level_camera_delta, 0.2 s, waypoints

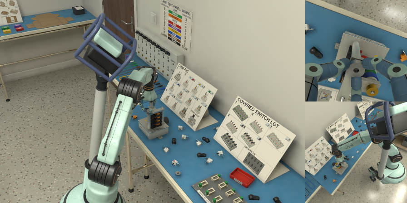R -28 1096 1557, -1 100 0, -32 0 95, 22, tips 0 -19 146, 16 9 146, -16 10 146. Base. Camera 1284, 0 55 83, 100 1 0

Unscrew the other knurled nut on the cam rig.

R501499499501445500485t500515493i480489489m517488489 B500500500
